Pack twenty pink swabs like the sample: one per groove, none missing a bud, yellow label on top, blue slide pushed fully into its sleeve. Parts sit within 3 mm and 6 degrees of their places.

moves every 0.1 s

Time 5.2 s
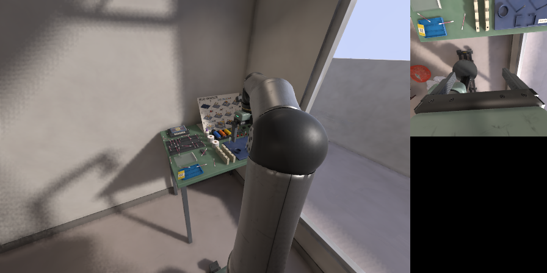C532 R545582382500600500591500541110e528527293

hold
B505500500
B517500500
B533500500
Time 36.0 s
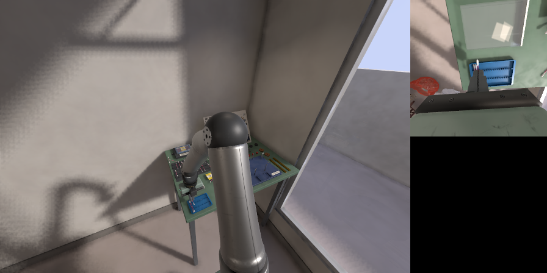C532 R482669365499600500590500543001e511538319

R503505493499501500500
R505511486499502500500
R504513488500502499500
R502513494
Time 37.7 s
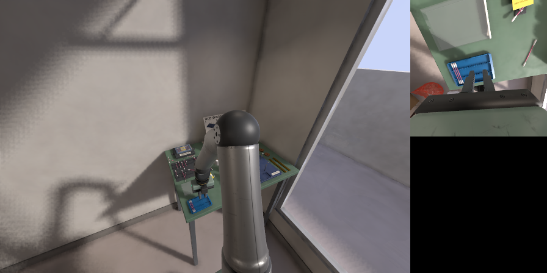C532 R499668369500600500596500527018e517537318

R546498525500512500500
R546499525500512500500e522505509
R543500524500512500500
R540502522500511500500
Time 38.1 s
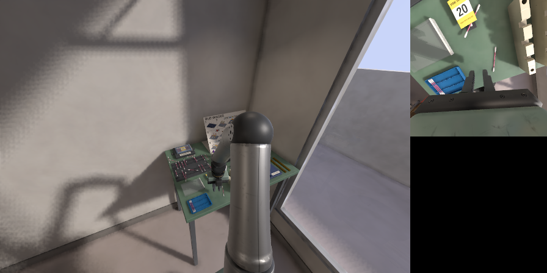C532 R518668379499600500600501509018e526539322

R532502517500508499500
R523503512500505499500
R512502507
R504501502501501500500
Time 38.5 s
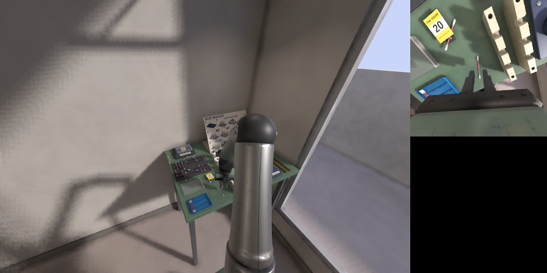C532 R527669384500600500600500502018e530542325

hold
hold
R500511500500500500497
R500521500
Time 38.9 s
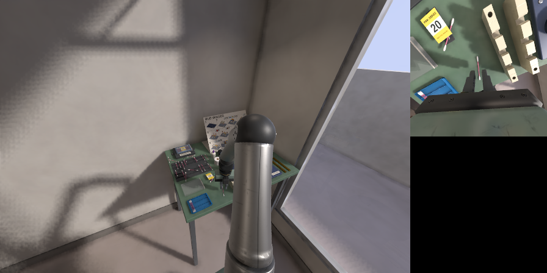C532 R527672384500600500600500502015e530542326

R500522500
R499516500
R499509500
hold
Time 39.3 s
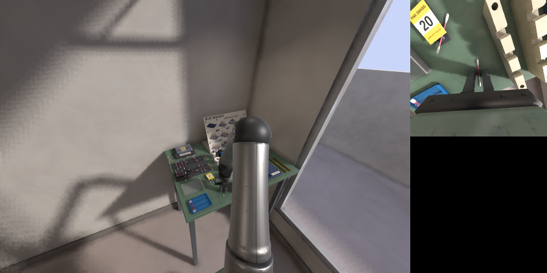C532 R527678384500600500600500502015e530546331

R500501500500500500485
hold
hold
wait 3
R500491500500499500500
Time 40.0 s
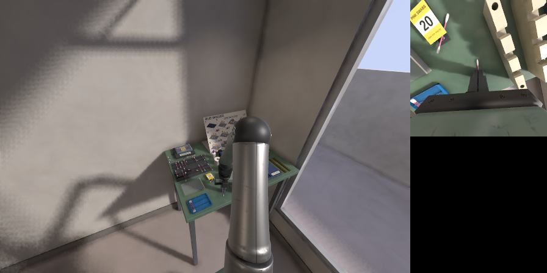C532 R527678384500600500600500502001e530546331

R496481498500497500500
R482478493500494500500
R468482487500490500500
R459490483500488500500
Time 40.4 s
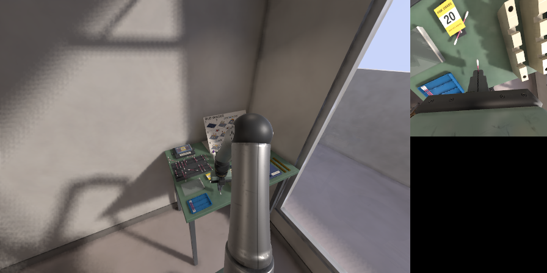C532 R519670381500600500599500511001e527541324

R455495480500487500500
R452498480500487500500
R452499480500487500500
R454501481499488500500
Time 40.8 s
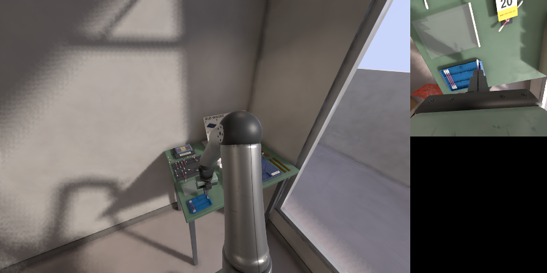C532 R499668372500600501595500531001e518538320

R458502482499489500500
R467503485500491500500
R476503489500494500500
R488502495
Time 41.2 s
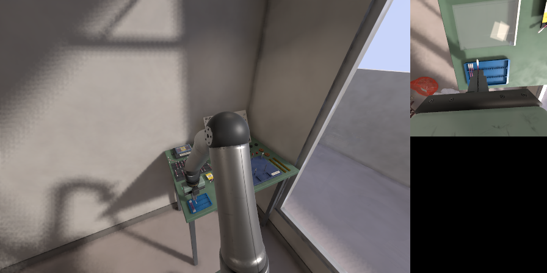C532 R484669365501600500590499543001e512538319

hold
hold
hold
hold
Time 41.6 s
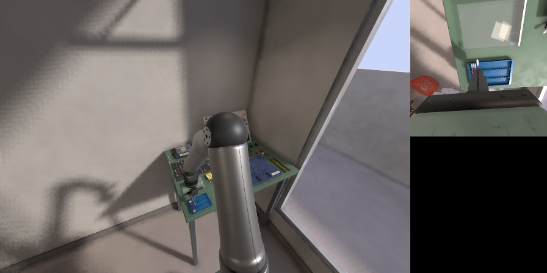C532 R483669365500600500590500543001e511538319

R502505493
R504511487
R504514488
R502513494
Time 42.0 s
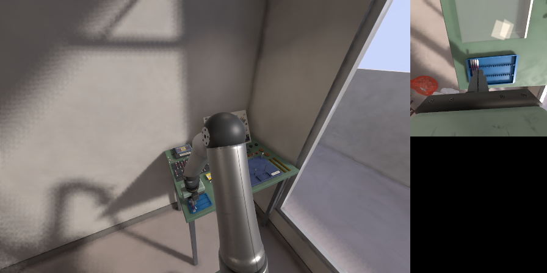C532 R484674361500600500590500543001e511539320

R500509497
R500505499500500500510
R500502500500500501508
hold
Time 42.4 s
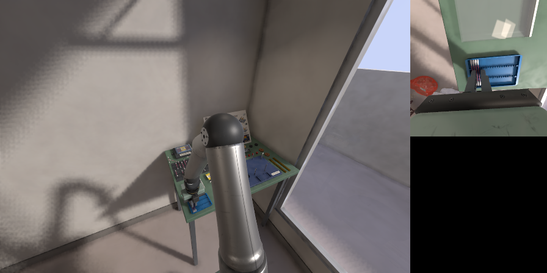C532 R484676360500600500590501543007e510540321

hold
hold
hold
R501491502
R501482507500500500511
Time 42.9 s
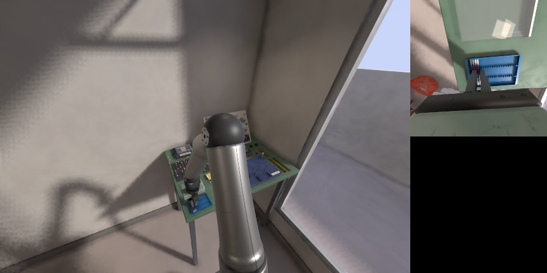C532 R485675361500600500590501543007e511539320

R502482520
R503486535e509504509
R505491544500501500500e509511518
R505495548
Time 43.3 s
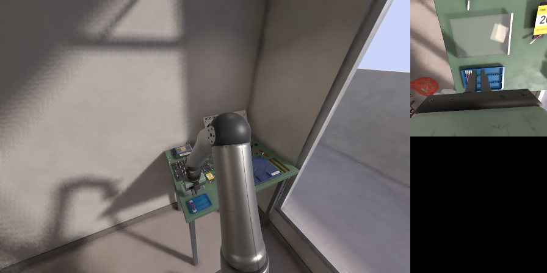C532 R486668374499600500590501543012e514540323

R505497549
R505497550
R506497550501501500500
R505497549
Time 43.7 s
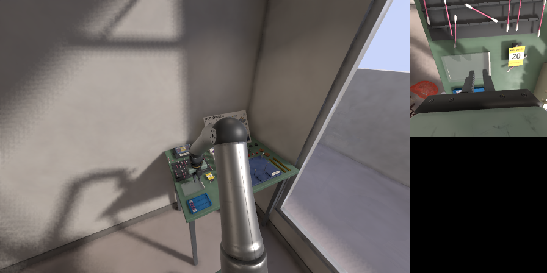C532 R488667396500600500591500542018e516549334

R505497549500501500500
R505498549
R505500547
R504501543
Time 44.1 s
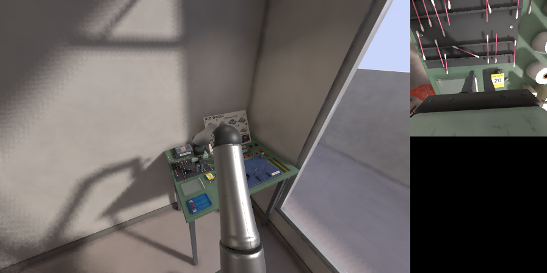C532 R490666417500600499591501541018e516560345

R504502534501501500500
R503503524
R501501512
hold
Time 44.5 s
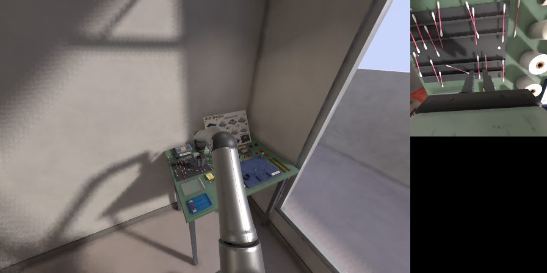C532 R492667428500600500591501540018e516569350

R500500500
hold
R500500500500500500497
hold
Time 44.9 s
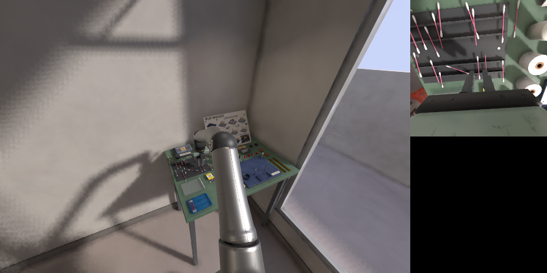C532 R492667429500600500591500541016e516569351

R500502500
R500511500
R500519500
R500520500
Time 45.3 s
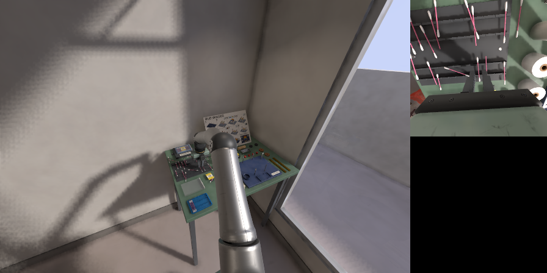C532 R492671429500600500591500541015e516571352

R500515500
R499508500
R499503500
R500500500
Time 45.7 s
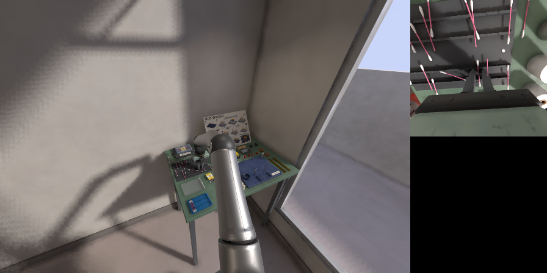C532 R491675429500600500591500541015e515573353

R500500500500500499485
hold
hold
hold
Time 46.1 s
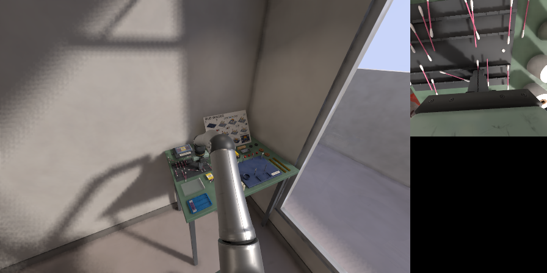C532 R491675429500600500591500540001e515573353

hold
hold
R500490497
R499481492
R497482476
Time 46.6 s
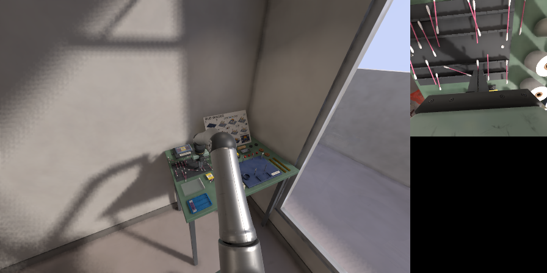C532 R491670426500600500591500541001e515570351

R495489461500499501500
R494494451e505466475
R495498448500499500500
R495500447
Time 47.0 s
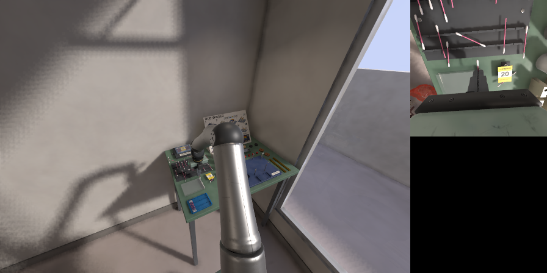C532 R489668404500600501591500542001e516555340

R493500447
R494500447499499500500
R494500448
R494501449
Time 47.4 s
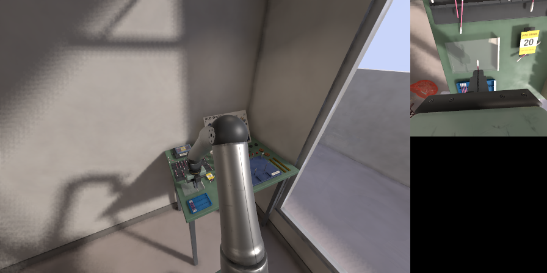C532 R486668381500600500590500543001e515544328

R494503453
R495503462499499500500
R497503473
R499502486
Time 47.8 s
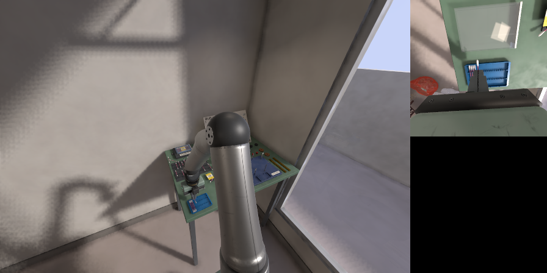C532 R484669366500600500590500544001e513538320

hold
R500500500500500500500
hold
R500501499
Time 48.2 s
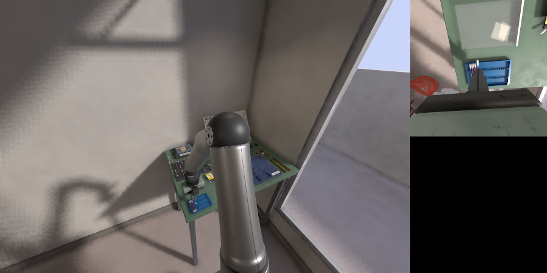C532 R484669366500600500590500543001e513538319

R502505494
R504510487
R504513488
R502514494
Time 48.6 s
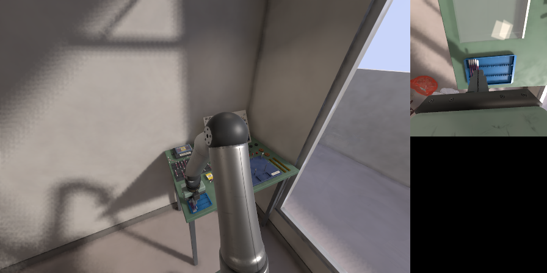C532 R486674361500600500590500543001e512539320

R501510498
R500505500500500500510
R500501500500500500508
hold
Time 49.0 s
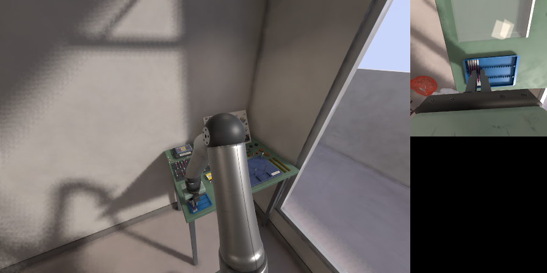C532 R486676361500600500590500544007e511540322

hold
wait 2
R499491502
R496483506500500500511
R489482518498500499500
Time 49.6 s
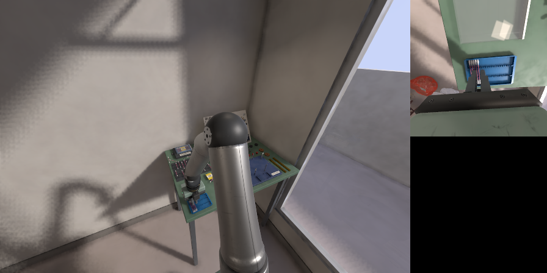C532 R485672362500600500590500544009e512538320

R482487530497500498500
R477492537497500498500
R475496540497501499500
R474497542496501499500e490525529
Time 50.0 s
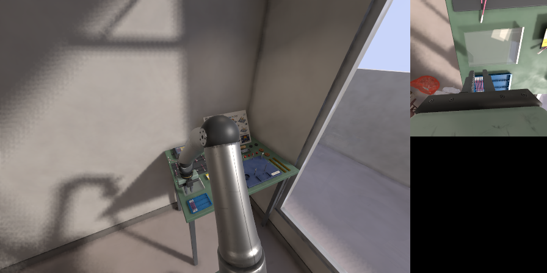C532 R476668378502600495590500543018e508544327

R474498542496500498500e489528529
R474498542497500498500
R474498542497501498500
R474497542497501499500
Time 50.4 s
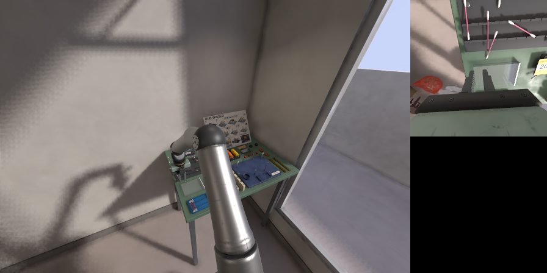C532 R464667396505599489591500542018e502558340

R474498542497500499500
R475500541497500499500
R476502538498500499500
R481502530499500499500
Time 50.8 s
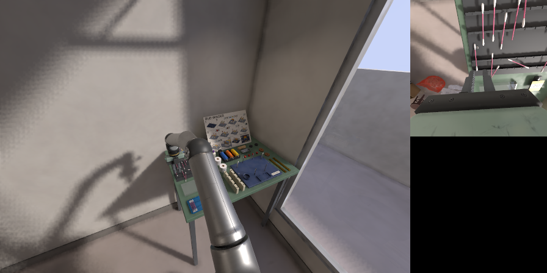C532 R453667413507598484591500542018e493578350

R487502521
R494501512500501500500
hold
hold
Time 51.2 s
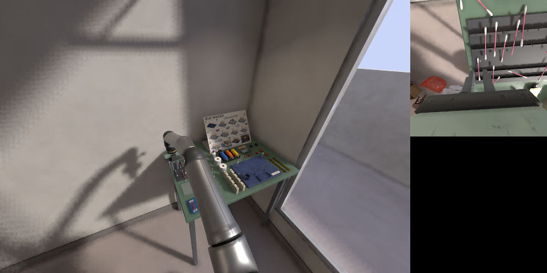C532 R450667419508598483591500542018e489588353

hold
R500510499501500500497
R501519498
R501520498
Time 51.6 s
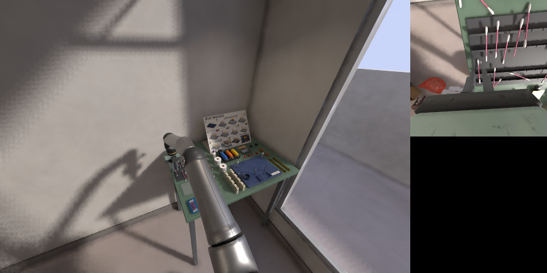C532 R450671419508598484591500542015e489588353

R501516499
R500508499
R500502500
hold
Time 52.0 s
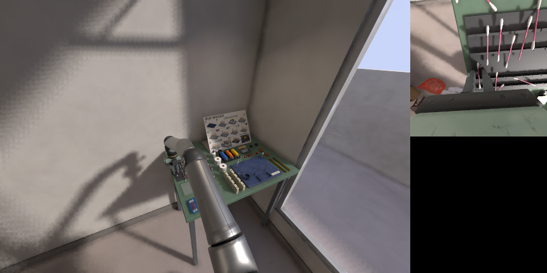C532 R450676418508598484591500542015e489590354

R500500500500500500485
hold
hold
hold
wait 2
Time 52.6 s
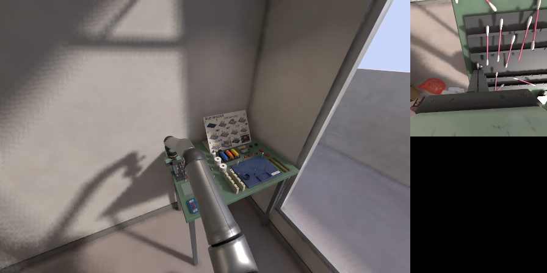C532 R450676418508598484591500542001e489590354

R501490498
R504482495501500501500
R513482482502500501500
R522488469503500501500
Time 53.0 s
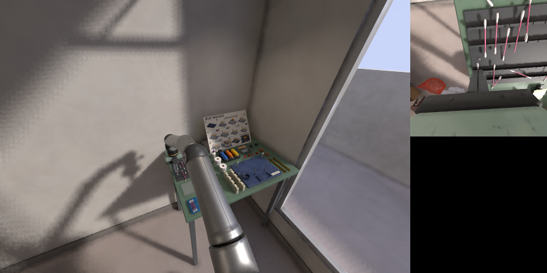C532 R453670415507599485591500542001e492580351

R527493460504500502500
R529497457504499502500
R530499456503499502500e524457475
R530500456503499502500e523463474
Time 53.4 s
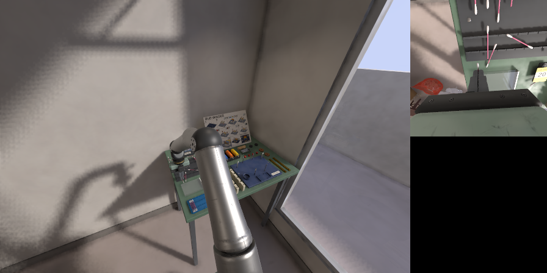C532 R465668397504600492591500542001e503557340

R530500456503499501500e519467472
R529500456503499501500
R528501459503500502500
R526503462503500502500
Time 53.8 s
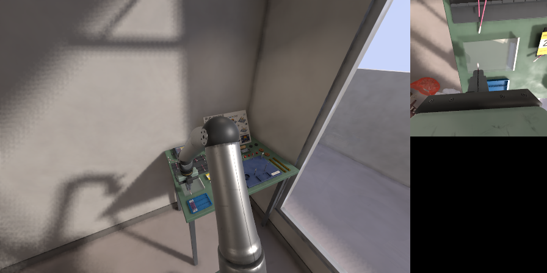C532 R478668378501600498590500543001e510544327

R521503469502500501500
R515503478501500500500
R508502488
hold
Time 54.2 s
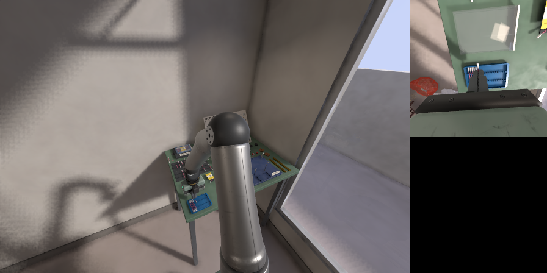C532 R485669368500600500590500543001e513539321

hold
hold
R503505493500499500500
R505510486
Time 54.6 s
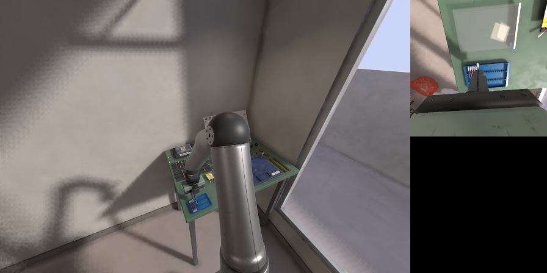C532 R485670367500600500590500544001e513539321

R504513488
R502513494
R501509498
R500504500500500500510
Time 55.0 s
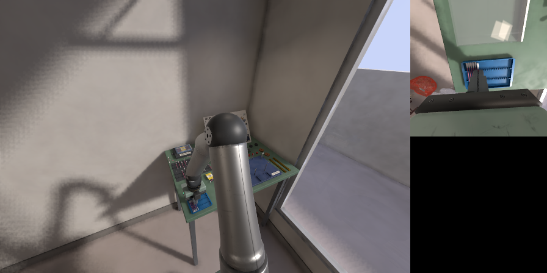C532 R486675363500600500590500544001e512540322

R500501500500500500508
hold
R500500500
hold
hold
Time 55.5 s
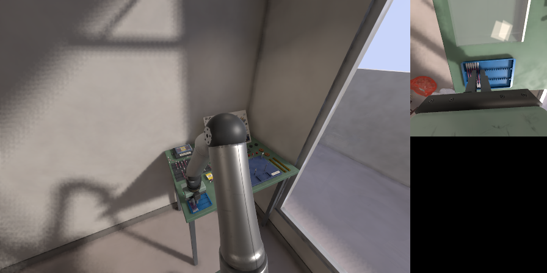C532 R486676363500600500590500544007e512540322

R500491503500499500500
R499482508500496500511
R497481522500488500500
R495486537500480500500
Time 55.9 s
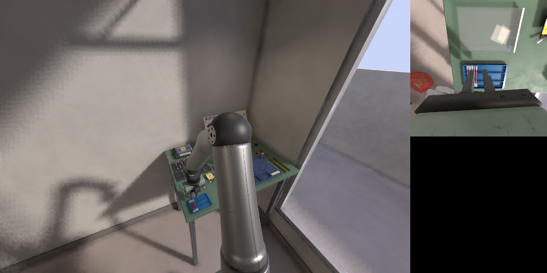C532 R485669370500600500583500555018e514539321

R495491546500476500500
R494494549500475500500
R493496551500474500500
R494496551500474500500
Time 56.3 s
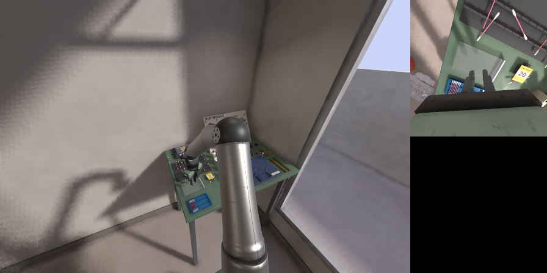C532 R483666392500600500556500583018e518547332

R494495551501474500500
R494496551501474500500
R494499549500475500500
R495501545500477500500
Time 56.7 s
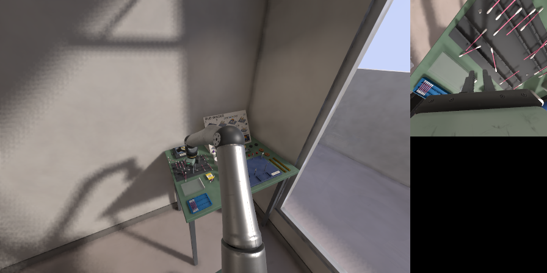C532 R480665414500600499521501598018e519560344

R495502536501482501500
R497502525501489501500
R498501513501495500500
hold
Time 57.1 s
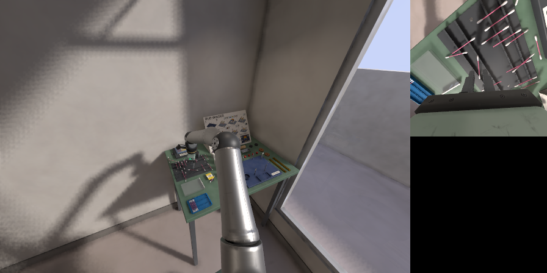C532 R479666423500600500506500600018e518569351

hold
R500500500500500500500
hold
hold
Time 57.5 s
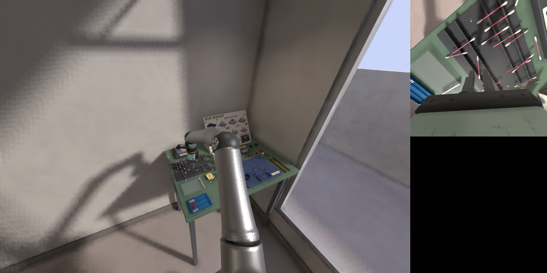C532 R479666423500600500506500600018e518569351

R500500500500500500497
hold
R500502500
R500510500e503506504
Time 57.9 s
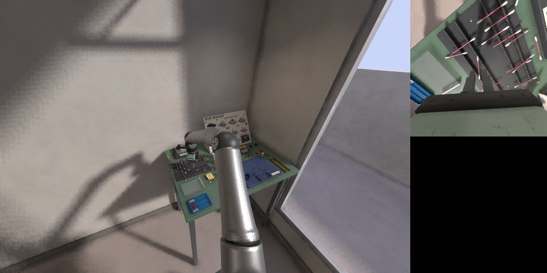C532 R479666423500600500506500600015e518569351

R500519500
R500520500
R500516500
R500508501
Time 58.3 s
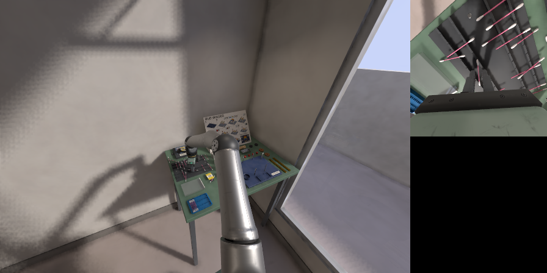C532 R479674423500600500506500600015e519573353

hold
R500500500
hold
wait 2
R500500500500500500485
